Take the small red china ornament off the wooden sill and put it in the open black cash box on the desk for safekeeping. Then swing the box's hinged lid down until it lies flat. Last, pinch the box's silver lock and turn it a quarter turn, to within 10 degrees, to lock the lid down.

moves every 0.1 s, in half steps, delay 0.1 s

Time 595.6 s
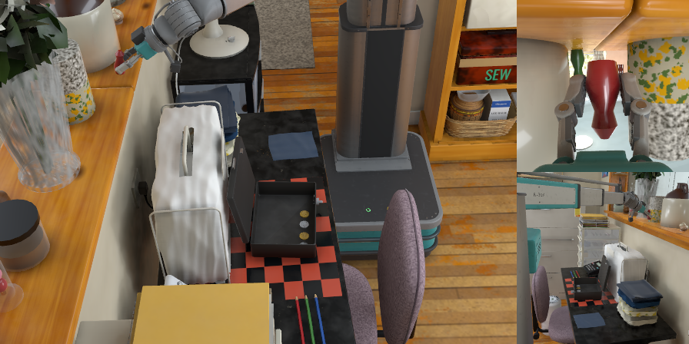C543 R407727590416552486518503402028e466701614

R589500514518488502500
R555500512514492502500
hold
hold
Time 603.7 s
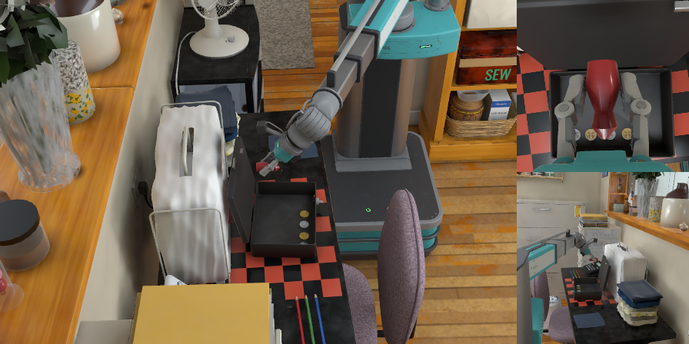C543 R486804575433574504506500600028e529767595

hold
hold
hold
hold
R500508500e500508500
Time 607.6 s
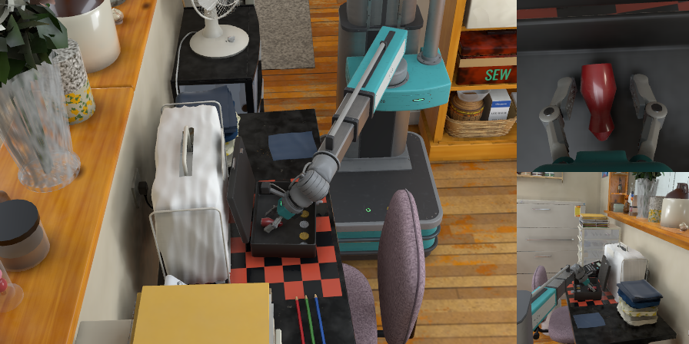C543 R486857575434575504506500600046e529821595

hold
R500496500
R500488500e500490500
R500478500e500478500
R500466500e500466500
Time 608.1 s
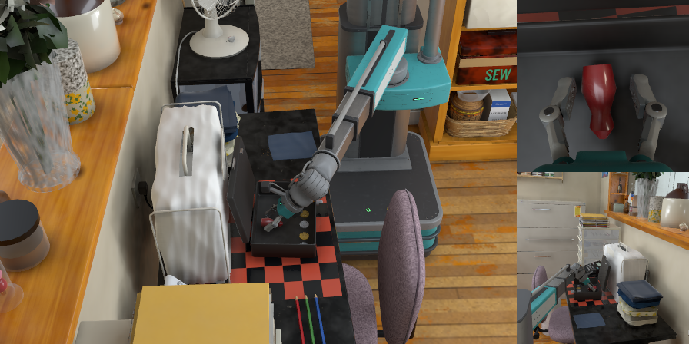C543 R486856575434575504506500600046e529820595

R500454500e502460500
R500444500e504456501
R500440500e506456501
R500444500e504456501
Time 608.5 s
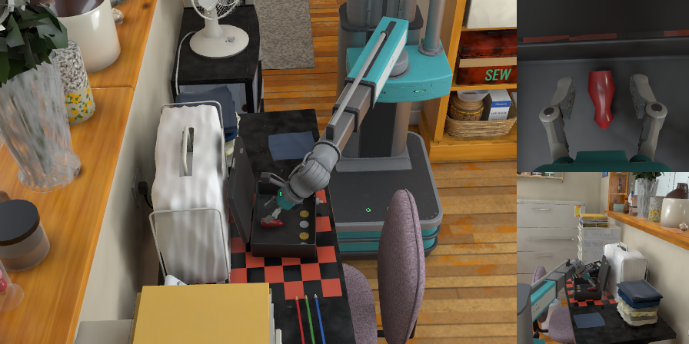C543 R486845575432573504506500600046e529809595

R500446500e502456500
R500448500e500456500
R500446500e502456500
R500446500e502456500
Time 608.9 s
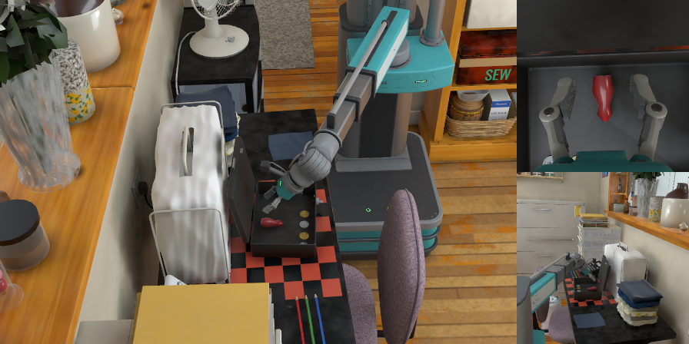C543 R486835575432573504506500600046e529799595

R500448500e500456500
R500448500e500456500
R500446500e500456500
R500446500e502456500
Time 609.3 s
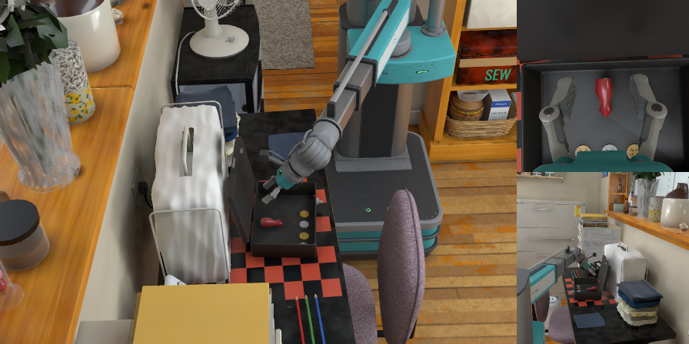C543 R486826575432574504506500600046e529791595

R500446500e502456500
R500446500e502456502
R500450500e500456502
R500460502e496456501
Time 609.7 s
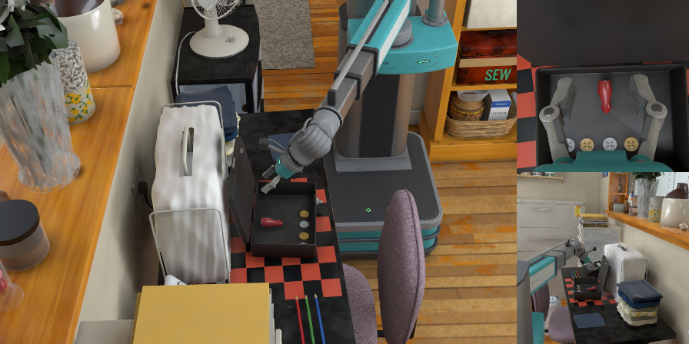C543 R487816575432573504506500600046e529781595

R500472502e496470501
R500488500
hold
hold
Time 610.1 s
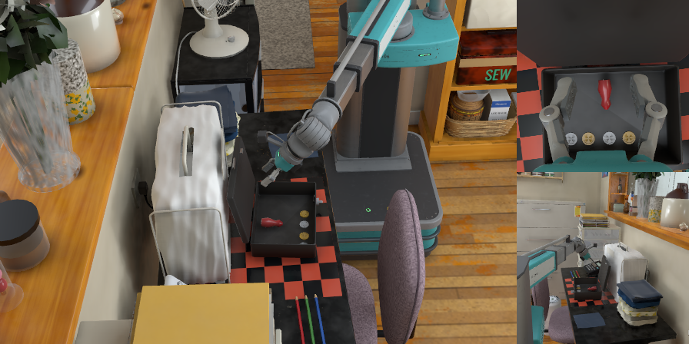C543 R487811575434575504506500600046e529775595

hold
R488480513500502516490
R477460523502502531480
R472452526503502537500
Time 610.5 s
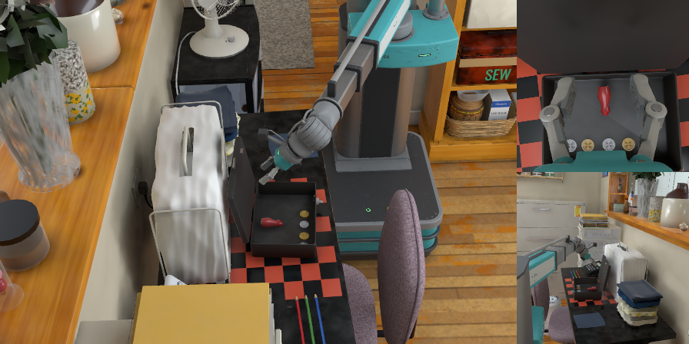C543 R485809577428569505507501600044e529775596

R472448526503502539474
R472446528503500539500
R467442532503500537500
R448448537502500533500
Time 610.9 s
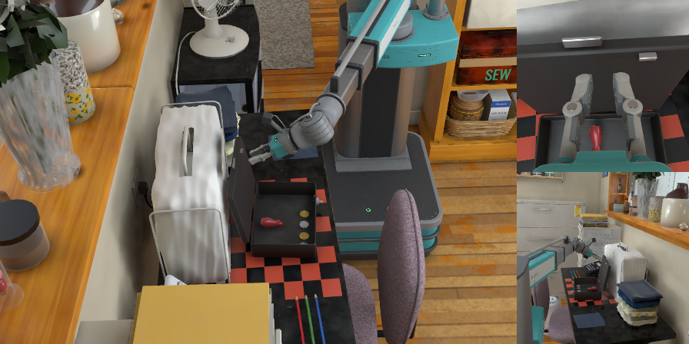C543 R479798583412547507508500600016e531775601

R432462539501500524500
R429496531500500502500
R439532516499500480500
R463548505498500467500
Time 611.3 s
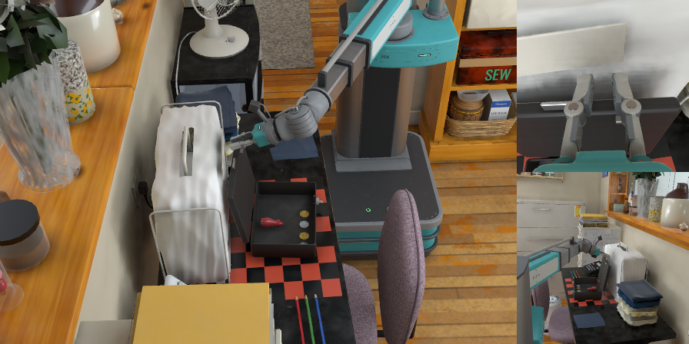C543 R464795590409542507508501600016e520775608

R490548501498500467500
R527528498
R551506497
R571498496
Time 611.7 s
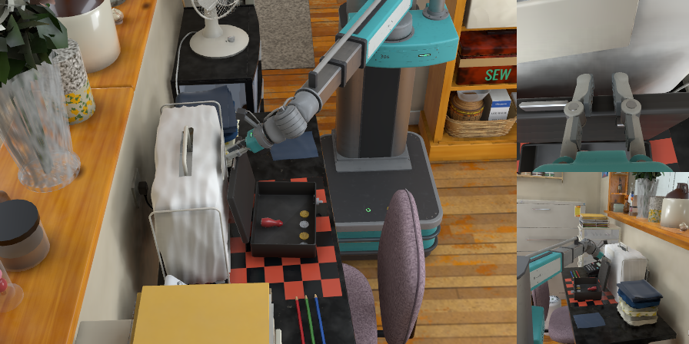C543 R465801590416554506507500600016e517775608

R581504495
R581514495499500494500
R577522494500500488497
R576528492498500484500
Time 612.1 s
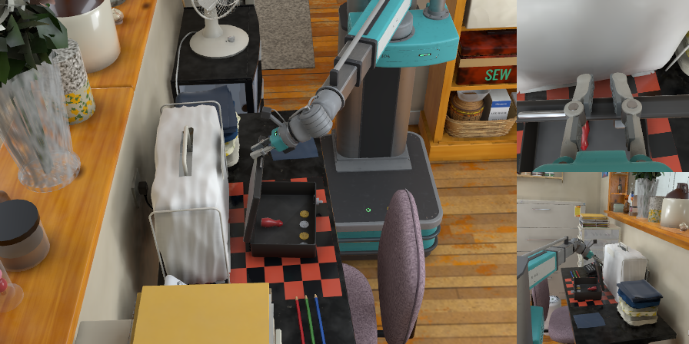C543 R482801589416555506507500600016e531775608

R576530492497500477500
R568536493498500471500
R561540494498500467500
R553540495497500465500
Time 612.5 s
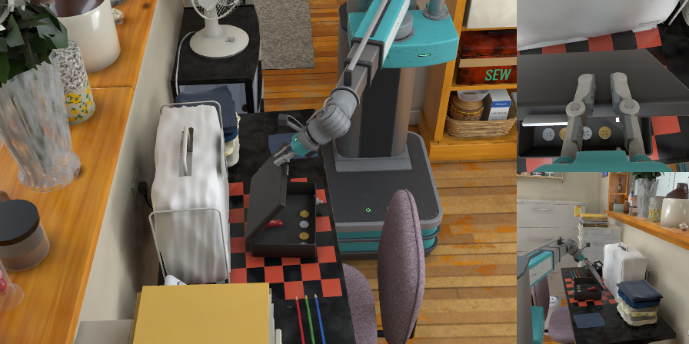C543 R498808587427568505507500600013e541775608

R541536495496500467500
R523522497499500480500
R508508499
R502500500500500498500
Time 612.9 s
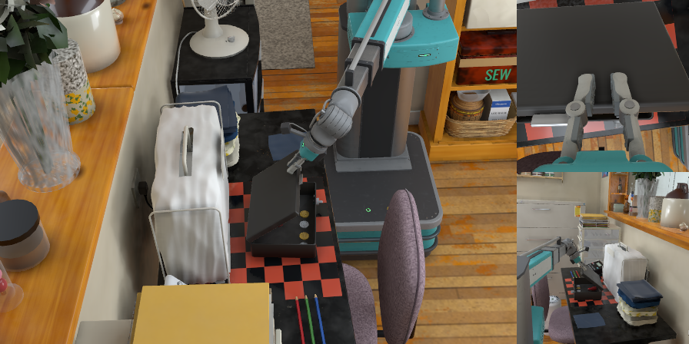C543 R505814587441581504507500600013e542775607

hold
R500500500
R500508500e498508500
R500522500e498522500
R500540500e498536500
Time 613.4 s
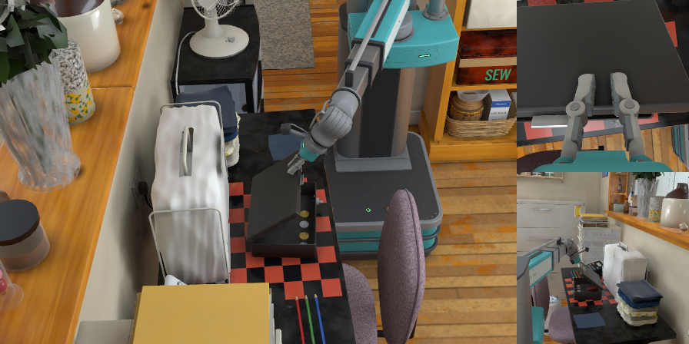C543 R505817587441581504507500600013e542777607

R500552500e496544501
R500558500e494546501
R498554500e496544499
R498554500e498544500
